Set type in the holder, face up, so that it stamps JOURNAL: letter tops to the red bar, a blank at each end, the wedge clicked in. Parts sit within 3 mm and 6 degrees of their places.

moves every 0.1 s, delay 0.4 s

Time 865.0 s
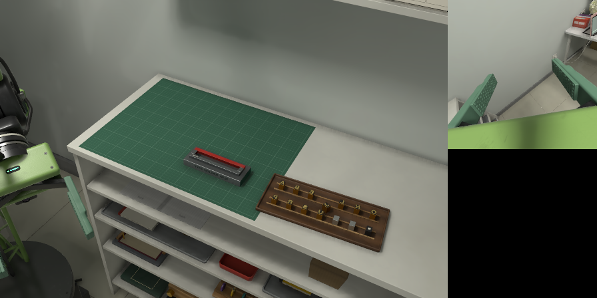C540 R445623342550536422415502447104e380493419

hold
B500499503
B500495512
B500490524
B500486535
B499481545
B498477554
B497474562
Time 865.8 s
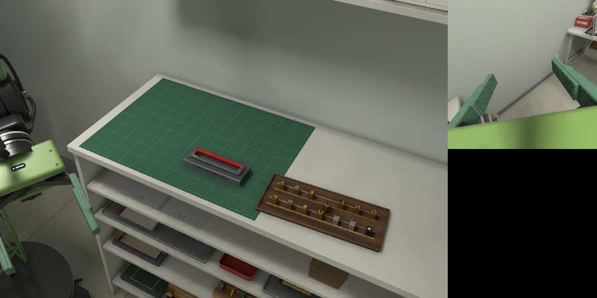C540 R448623344552536423417502445104e380493420

B496472568
B494470573
B491469575
B490469576
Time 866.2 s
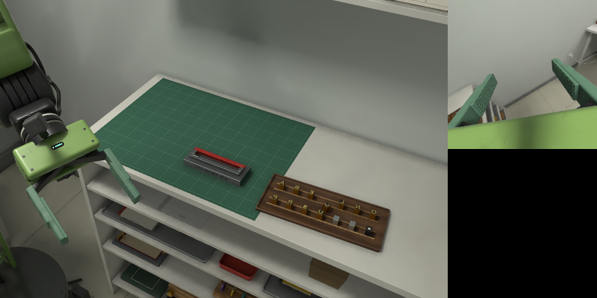C540 R462623360563536431426502433104e384493424

B489470575
B487472572
B486475567
B487479561
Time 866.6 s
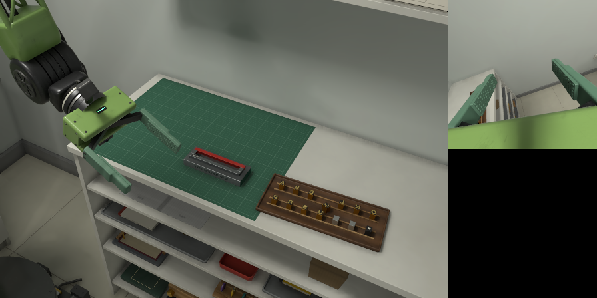C540 R476623388577536447443502418104e386493432

B488482553
B489486543
B491490533
B495493522
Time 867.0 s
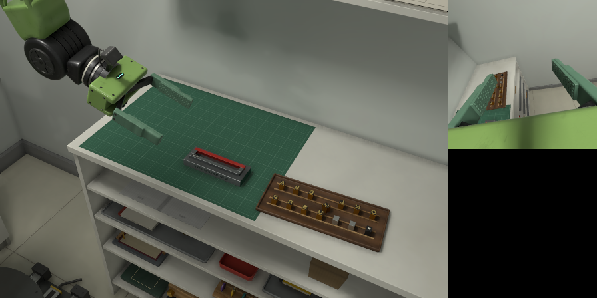C540 R481623418586536465462502408104e384493442

B498497511
hold
hold
hold
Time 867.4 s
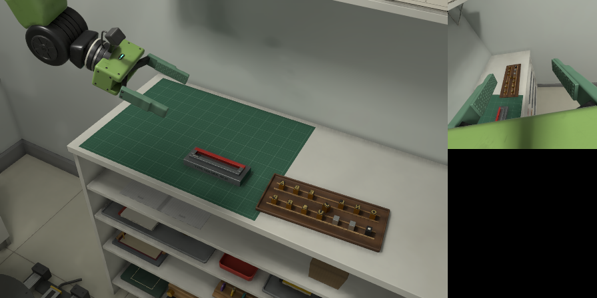C540 R479623437590536476474502404104e380493449

hold
hold
R502506508500501501500
R505514517501502502500
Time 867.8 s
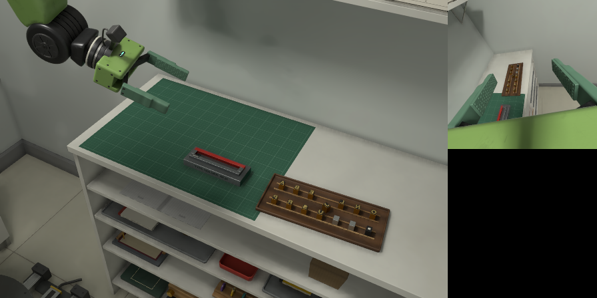C540 R480623438590536477475502403104e379493450

R507521527501503503500
R508525532501504504500
R509527537501505504500
R510528538501505504500
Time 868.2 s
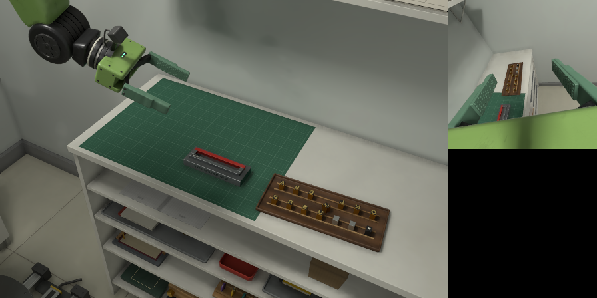C540 R480625441590537477474503404104e380493451

R509529538501504505500
R509528537501504505500
R509528538501505505500
R509529538502505505500
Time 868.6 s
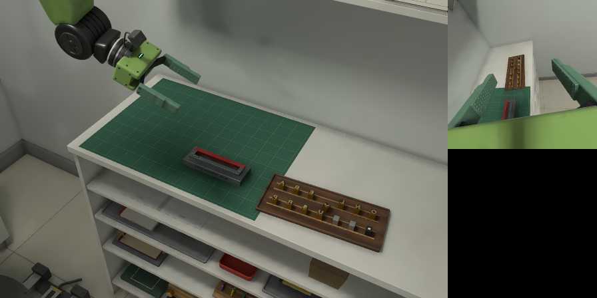C540 R484636455586543472467502405104e389500463

R509528538502504504500
R509527537501504504500
R509527536501504504500
R508525534501504504500
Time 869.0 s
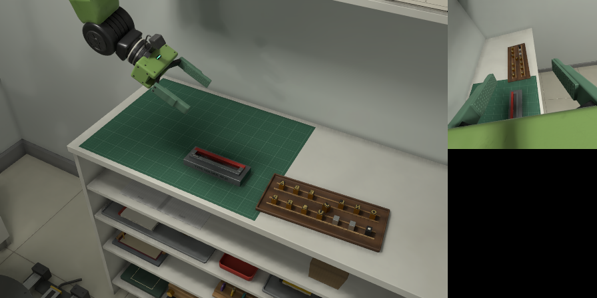C540 R488649472580549466461501408104e397508478

R506519526501503503500
R504513518501502502500
R502506508
hold
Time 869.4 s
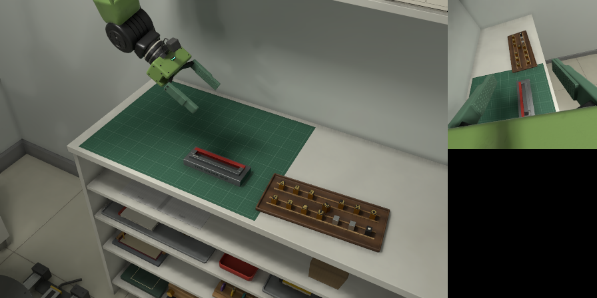C540 R492661488575555462455501411104e404518493

R500500500
hold
R502501499500500500496
R510505494
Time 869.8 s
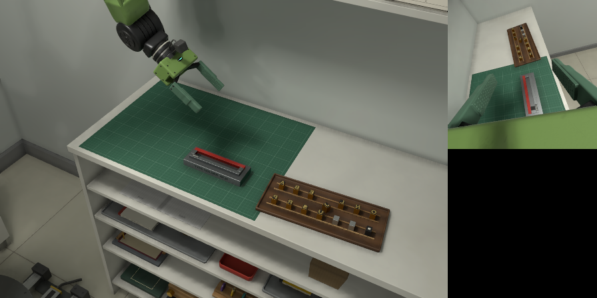C540 R494666495572557461452500412104e406524500

R519511488500499501489
R529517482
R537520478500499500490
R541524476
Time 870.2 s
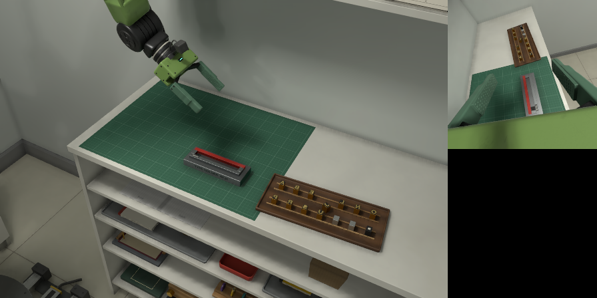C540 R495666495572557461452500412100e407524500

R542524475500499500490
R541523475501498500500
R541523476501498500491
R542523476
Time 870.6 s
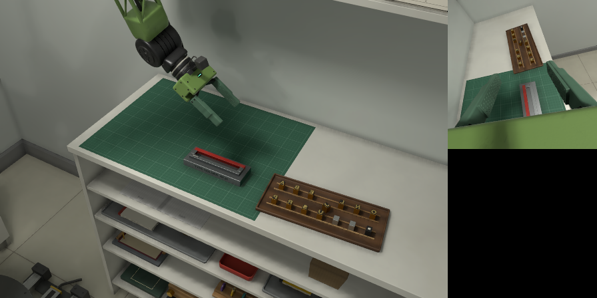C540 R509674486572558461453500412083e416531494

R542523475500499500491
R541524475500498500500
R541523475500498499490
R542523476
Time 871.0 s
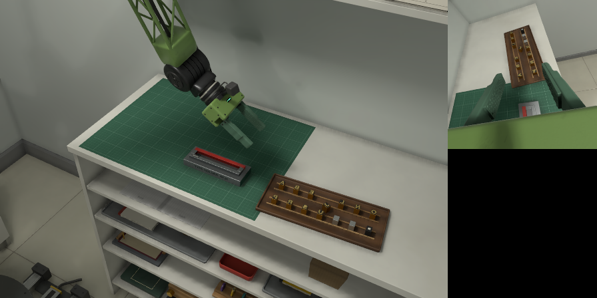C540 R527685475572558463455500411067e429543485

R542523476500499500490
R542524476500498500500
R542523475500498500491
R541523476
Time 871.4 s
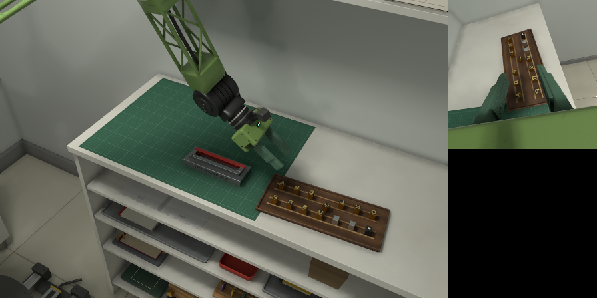C540 R545695464573558464456500410050e441557476

R539522477501499500495
R532521481
R525520485500499499500
R517520491
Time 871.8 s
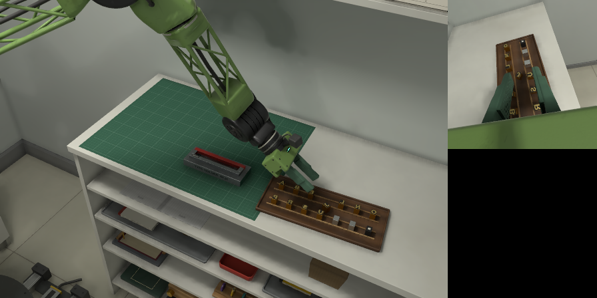C540 R564706453573559465458499409034e450572467

R512519494
R506511497
R502503499
hold
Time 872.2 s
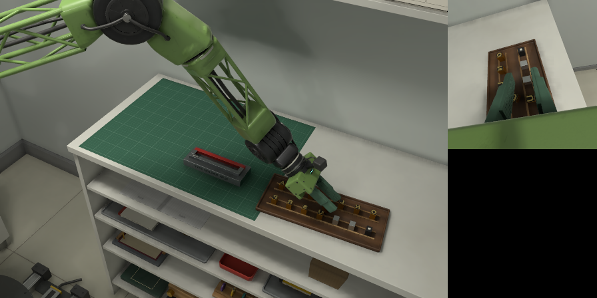C540 R577715445573559466459500409029e457587460

hold
R500506499
R500511499
R501514499
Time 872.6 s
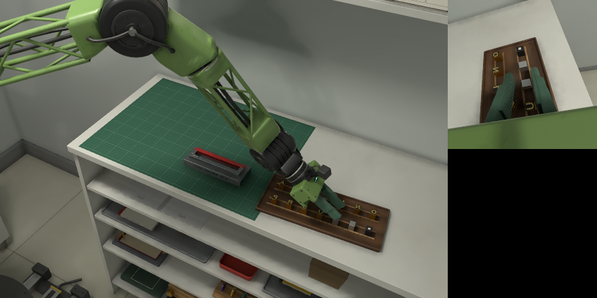C540 R579719444574559467459500409029e459593459

R501511499
R501506500
R500503500
hold
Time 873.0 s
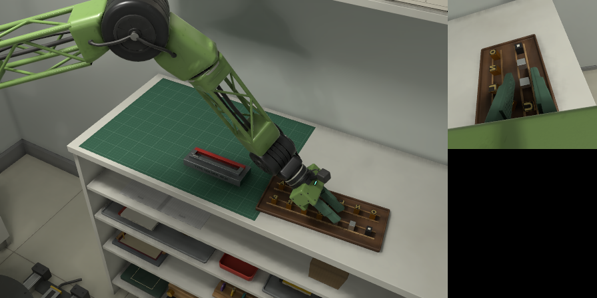C540 R579723444574559467459500409029e460595459

R500500500500500500470
hold
R500500500
hold
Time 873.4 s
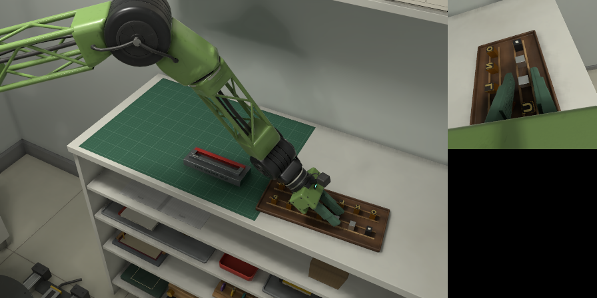C540 R580725443574559467459500409029e460598459

hold
hold
hold
hold
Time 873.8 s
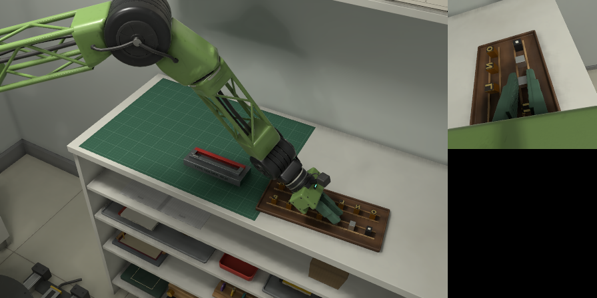C540 R580725443574559467459500409016e460598459

R500489500
R499476500
R494465503
R489463508
R477474517
R465487524500501501500
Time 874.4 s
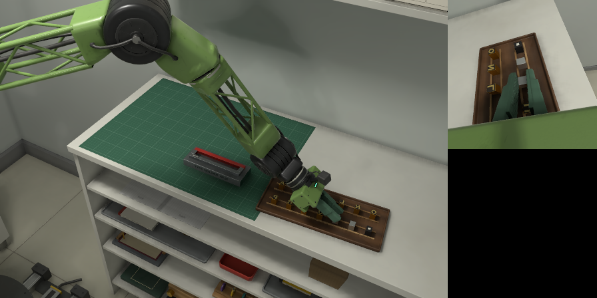C540 R580722443574559467459500409016e460597459

R459495528500502501500
R458498528500502500500
R457500528500502500500
R458500529
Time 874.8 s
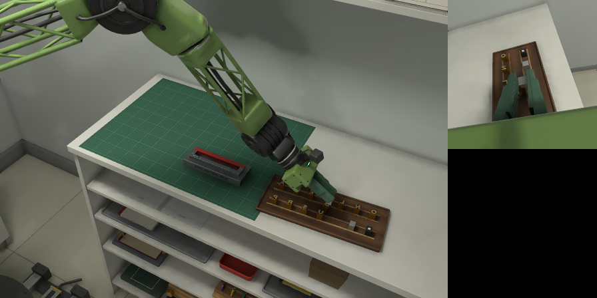C540 R572709449574559467459500409016e455582461

R457500530500502501500
R457500529
R458500528499502500500
R458500528499502500500
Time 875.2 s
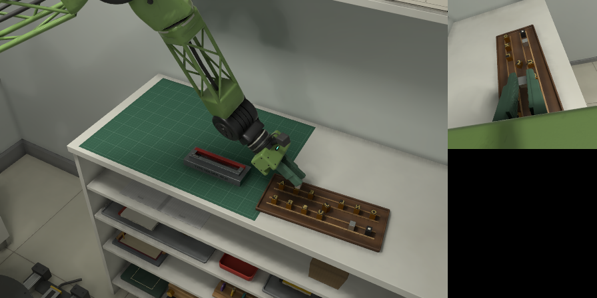C540 R553708461573559465457500410016e449572471

R458500529500502500500
R459500527
R466504523500502501500
R475508517
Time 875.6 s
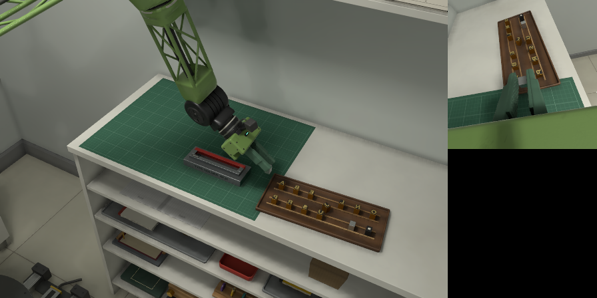C540 R534707474572558463455500411016e444565483

R485514511
R492517506
R497512503
hold
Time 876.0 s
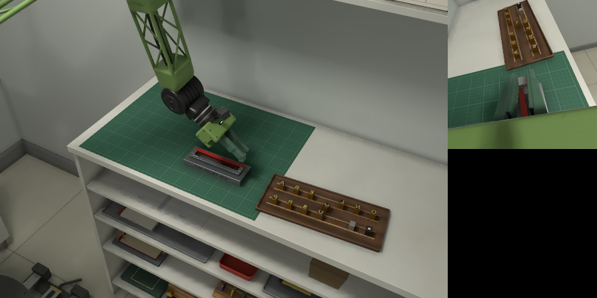C540 R518708485571559462453500412016e438561495

hold
hold
hold
hold
